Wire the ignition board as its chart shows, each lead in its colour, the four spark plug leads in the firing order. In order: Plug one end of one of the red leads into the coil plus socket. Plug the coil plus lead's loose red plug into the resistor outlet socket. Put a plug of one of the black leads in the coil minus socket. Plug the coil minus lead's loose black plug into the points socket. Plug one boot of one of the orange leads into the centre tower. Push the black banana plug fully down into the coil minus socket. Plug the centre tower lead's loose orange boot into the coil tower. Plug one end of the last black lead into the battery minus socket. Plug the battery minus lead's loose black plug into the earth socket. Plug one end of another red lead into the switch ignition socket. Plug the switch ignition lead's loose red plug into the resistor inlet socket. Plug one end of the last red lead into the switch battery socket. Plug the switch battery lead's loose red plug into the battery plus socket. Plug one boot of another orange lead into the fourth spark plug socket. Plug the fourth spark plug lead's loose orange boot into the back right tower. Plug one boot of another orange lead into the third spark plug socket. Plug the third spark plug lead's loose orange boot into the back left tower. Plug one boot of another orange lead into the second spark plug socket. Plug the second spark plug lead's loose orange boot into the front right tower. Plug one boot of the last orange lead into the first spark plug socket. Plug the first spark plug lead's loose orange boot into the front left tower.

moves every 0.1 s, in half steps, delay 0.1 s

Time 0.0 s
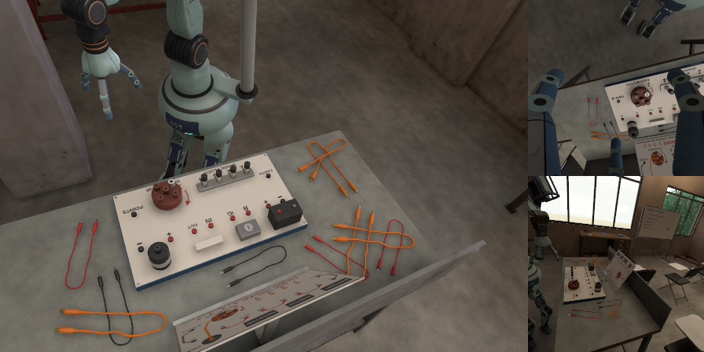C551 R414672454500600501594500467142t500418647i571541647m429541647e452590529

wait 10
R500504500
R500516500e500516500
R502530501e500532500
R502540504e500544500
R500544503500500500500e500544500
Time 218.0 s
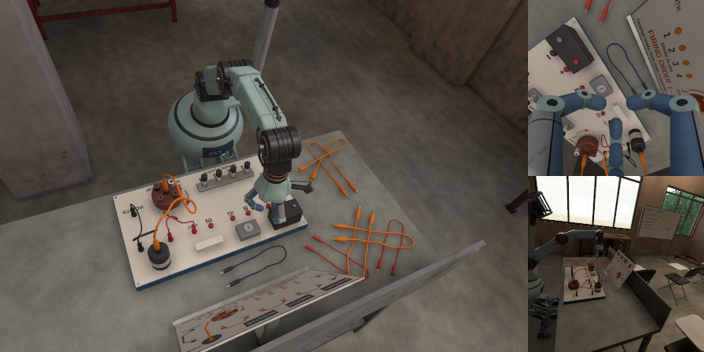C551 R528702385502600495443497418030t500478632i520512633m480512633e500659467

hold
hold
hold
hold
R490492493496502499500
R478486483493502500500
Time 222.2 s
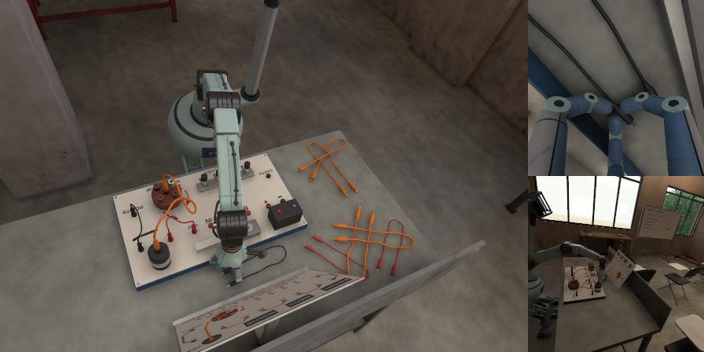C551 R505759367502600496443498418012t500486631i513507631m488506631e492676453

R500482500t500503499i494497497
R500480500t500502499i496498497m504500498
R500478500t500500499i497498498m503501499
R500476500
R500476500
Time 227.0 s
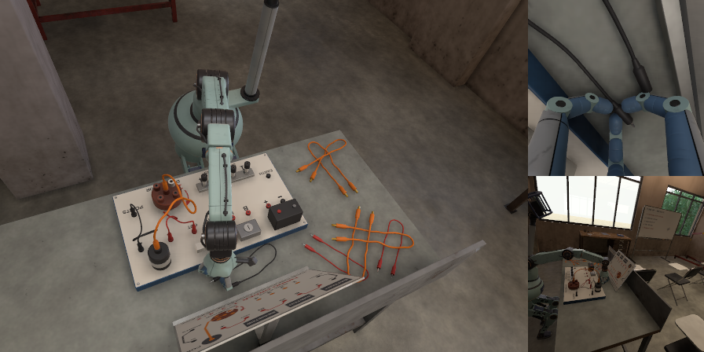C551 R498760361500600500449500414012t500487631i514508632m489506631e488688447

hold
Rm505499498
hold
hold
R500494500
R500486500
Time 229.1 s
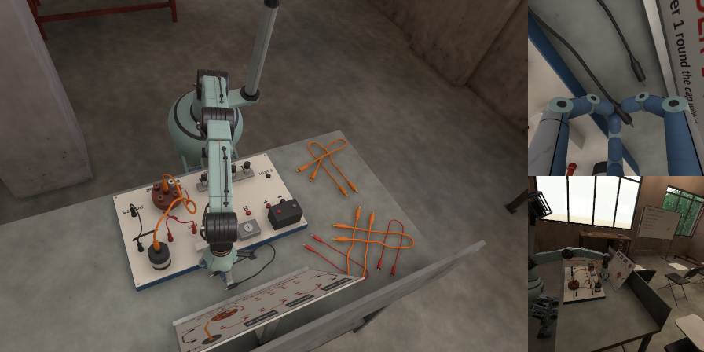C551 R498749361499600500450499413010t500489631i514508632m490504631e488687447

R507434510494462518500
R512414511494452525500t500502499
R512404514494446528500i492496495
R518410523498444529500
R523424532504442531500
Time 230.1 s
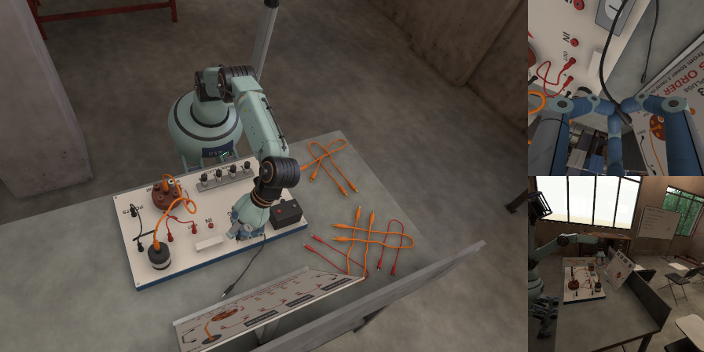C551 R508716376462591485542503409009t500489631i514508632m490503631e502661466

R551500568526446529500t500503499
R551502566526446532500
R549502564524448531500t500503498
R548502566524448531500i491495494
R546500565524448531500
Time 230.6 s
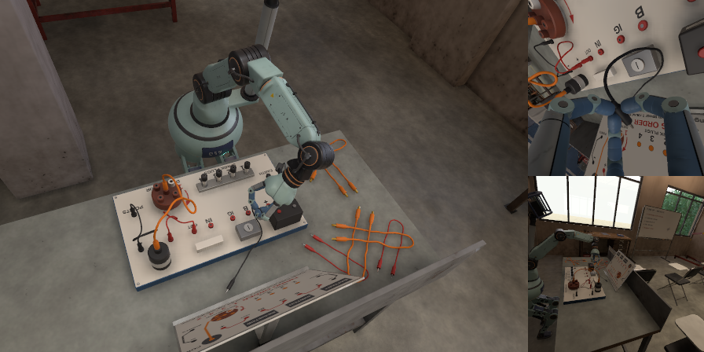C551 R522716394445581481575539447008t500490631i513508632m490503631e510653478

R545502564526448532500t500501499i492495495
R546502562526448532500
R546504562523446532500
R541508558522448534500i492496495m506501498
R534518551525452536500
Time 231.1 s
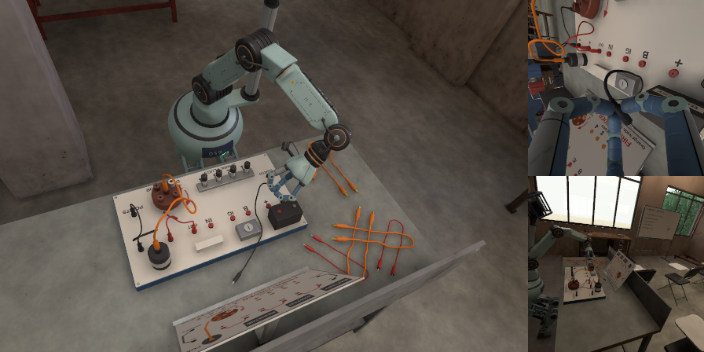C551 R534716411435568467572569499008t500489631i513508632m490503631e514648489

R529530542526456539500
R522546531526458542500
R516558522525462544500
R509566514523466542500
R506566509521472538500
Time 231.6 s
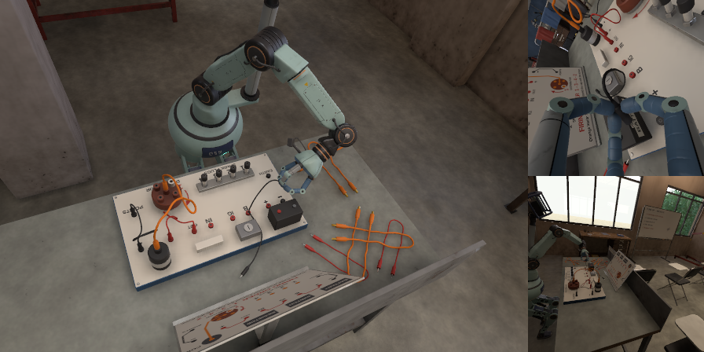C551 R541725421429551452533585542008t500489631i513508632m491503631e522650492

R504556505517478530500
R503546502512484521500t500502499i491496494m506501497
R500530503506492512500m505501497
R499516502
R500508500
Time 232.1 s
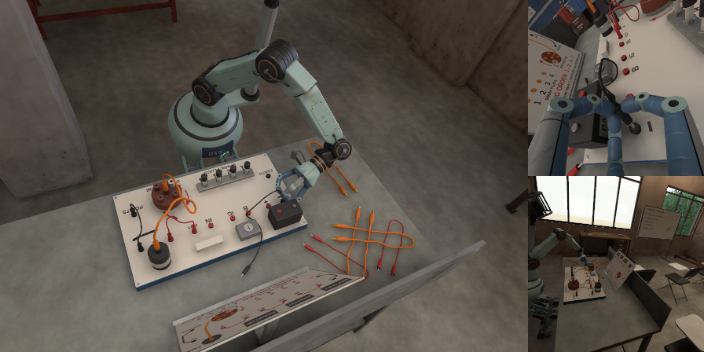C551 R542739423427540444501582557008t500489631i513508632m491503631e530658489

Ri492496495
Rm506501497
hold
hold
hold
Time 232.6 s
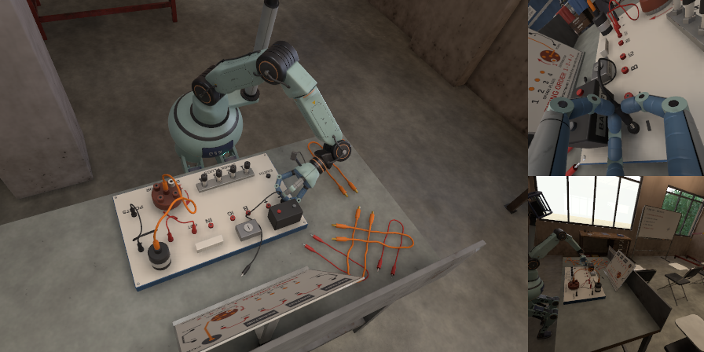C551 R542740423427540444501582557008t500489631i513508632m490504631e530658489

R500502497499500502500
R501504496i492496494
R499506494499500502500
R499506494499500502500
R499508494
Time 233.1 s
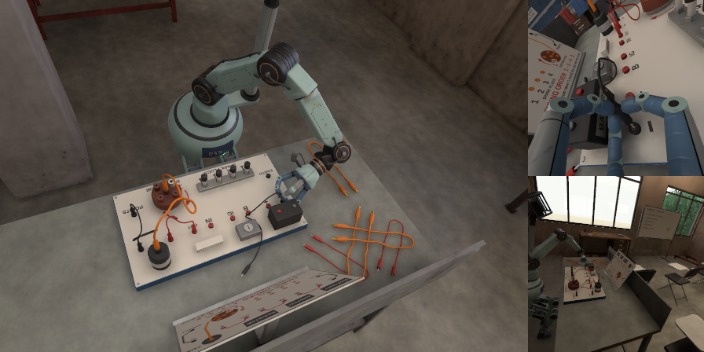C551 R542741422426538444500583556008t500489631i513508632m491504631e531659489

R500508497
R500506500
R500504500
hold
Rt500503498i490496494m506501497
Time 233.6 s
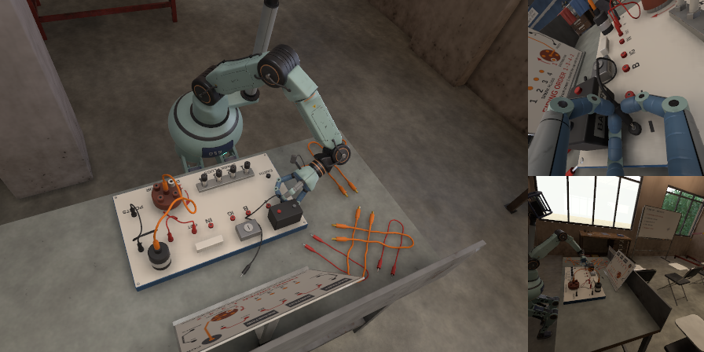C551 R542742421426538444500583556008t500489631i514507631m491504631e531660488

Ri489495493m507500496
Rt500504497i488495492m508500495
hold
hold
R500502500m508500496
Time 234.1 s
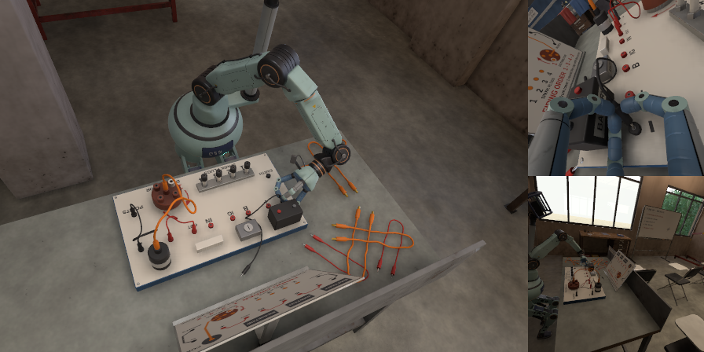C551 R542742421427538444500583556008t500490630i514507631m491503630e531660488

R502502501t500503499i490496494m507501497
R505500504t500502499m506501498
R508500506i491497495m505502498
R510500507t500501499
R510502507i492497495
R510502507
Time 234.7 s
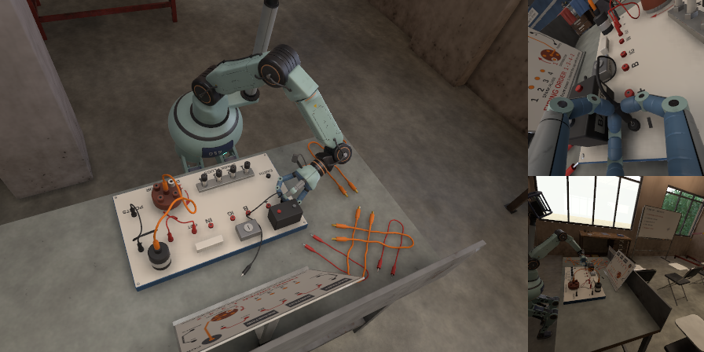C551 R543741422426538444500583556008t500489630i514507632m491503631e532661488

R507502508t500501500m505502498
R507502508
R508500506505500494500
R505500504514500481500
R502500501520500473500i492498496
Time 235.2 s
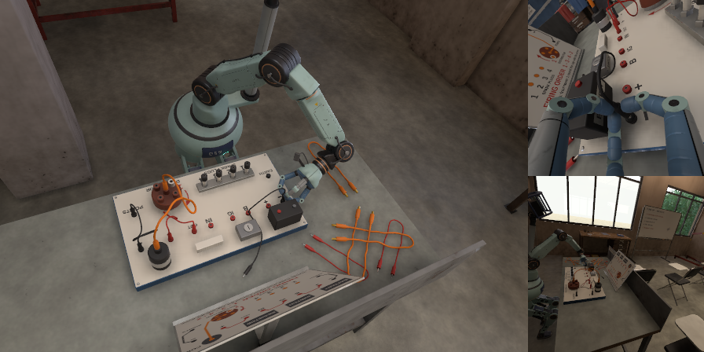C551 R545742424428542445503581558009t500489631i514507632m490503632e532660489

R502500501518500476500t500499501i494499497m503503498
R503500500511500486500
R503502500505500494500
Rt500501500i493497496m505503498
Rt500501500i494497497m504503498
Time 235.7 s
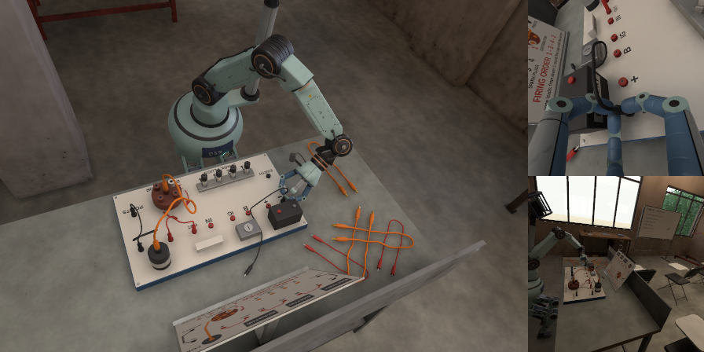C551 R546742424436558451515573567011t500487632i514508632m489504632e526654490

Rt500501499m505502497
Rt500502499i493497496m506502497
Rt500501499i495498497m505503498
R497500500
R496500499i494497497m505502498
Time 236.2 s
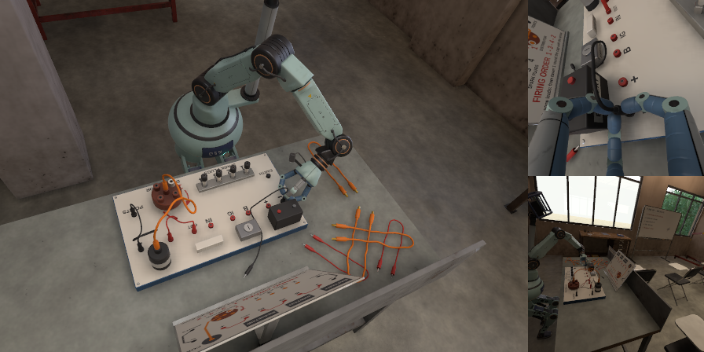C551 R545742424435558451515573567011t500488631i514508632m489504631e526654490

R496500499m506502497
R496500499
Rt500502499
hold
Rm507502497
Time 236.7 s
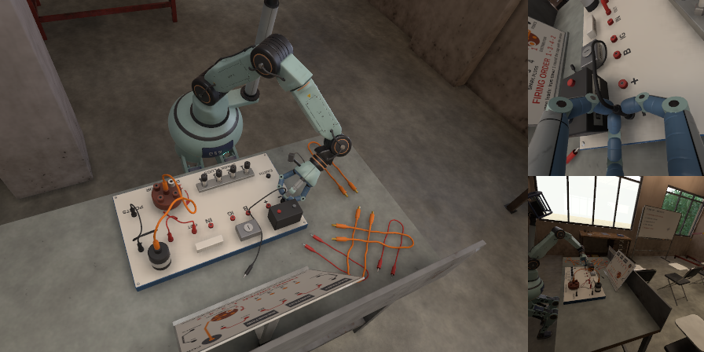C551 R545742424436558451515573567011t500488631i513508632m489504631e525654490

hold
Rt500503498i493496496m508501496
R500502500t500507495i488493492m514499491
Rt500512491i483490486m519495485
R500504500t500511492i482490486
R500506500t500508495i482489486m516497488
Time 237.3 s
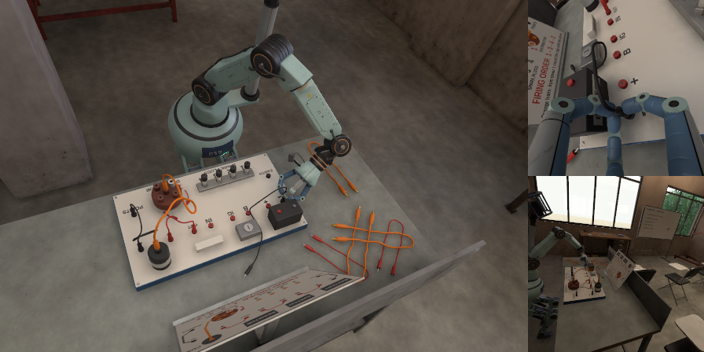C551 R545742424435558451515573567006t500491629i513509631m492502629e526654490

R500508500m515498489
R500512500
R500512500i482489485m515499489
R501512498
R500514500
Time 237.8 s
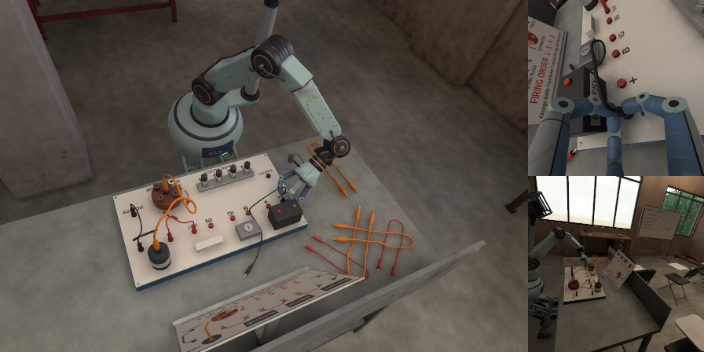C551 R544743424435558451515573567006t500491629i513508631m492501629e526654490

R500516500
R501518498
R501518498t500509495i482491488m513496489
hold
hold
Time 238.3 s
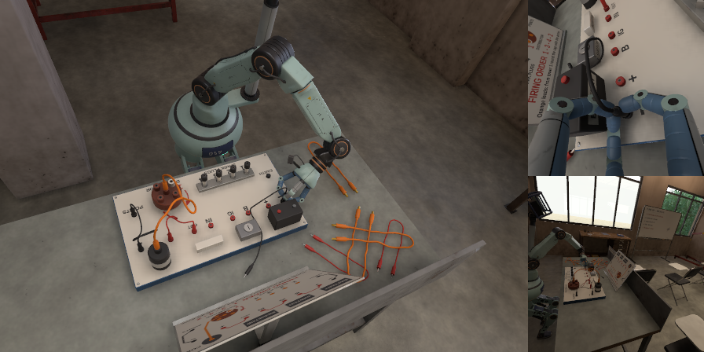C551 R545745424436559451515573567006t500490628i515504629m493500629e527655490

R498514499
R497514498t500511494i480493487m515496487
R497516498i479493487
R497516498m515495487
R498516499
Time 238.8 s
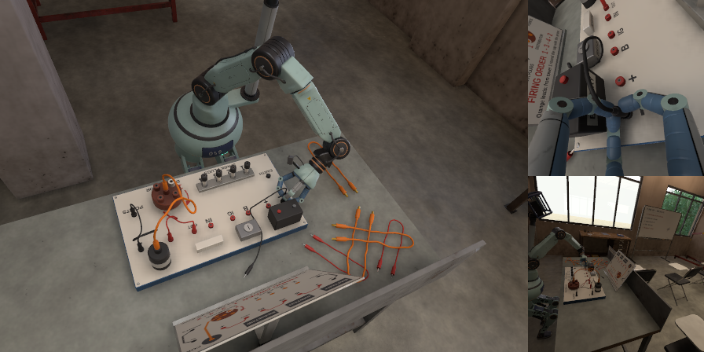C551 R544745424436559451515573567006t500490628i515503629m493500629e527655490

hold
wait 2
R498514499
R497516498t500513493i478493486m516495485
Rt500513492i477493485
R498518499m517494484
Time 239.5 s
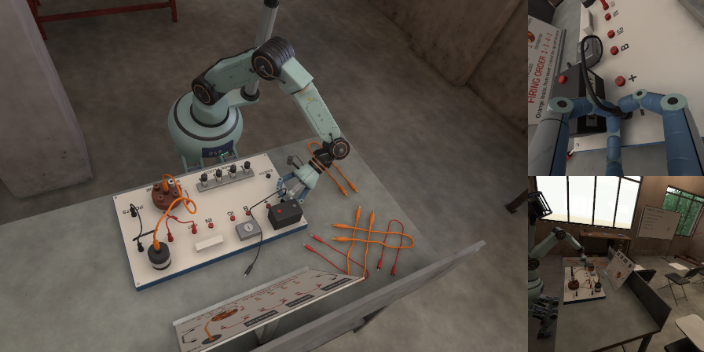C551 R544746424436559451515573567006t500490628i515503629m493500629e527655489

hold
R498516499
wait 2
R498516499t500514492i476493484m518493483
R497516498t500514491i475492483m519493482
R497518498
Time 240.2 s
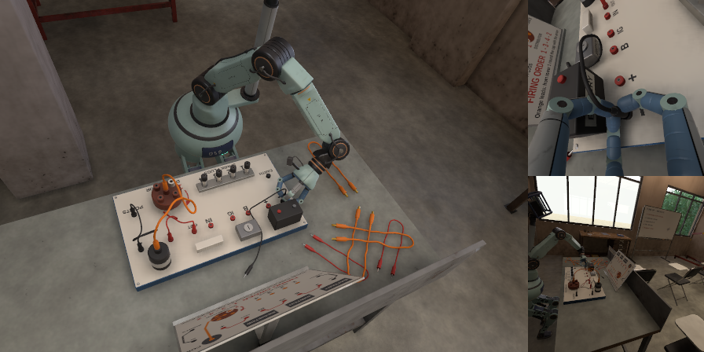C551 R544746423436559451515573567006t500490628i515502628m493500629e527656489

R498518499
hold
hold
R498510499t500512493i478494487m516495486
R498506499t500508496i485495492m511496491
R498502499t500503499i494498498m504499497
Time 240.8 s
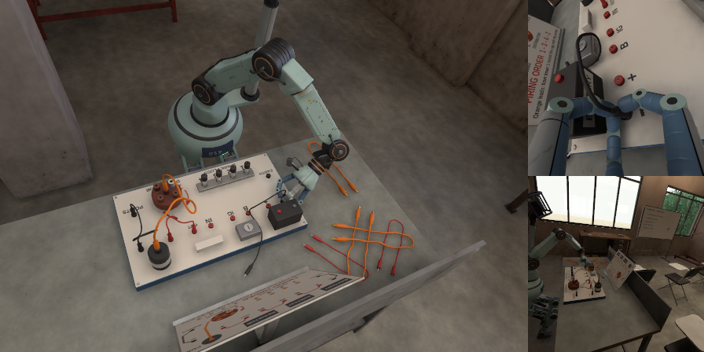C551 R544747423436559451515573567006t500490628i515502629m493500629e527656489

R498500499t500499500i500499500m499500500
R498500499t500497500i501500500m498501500
Rt500495500i502501499m496503500
R500498500t500491502i504506501m490508502
Rt500492503i505507502m489511503
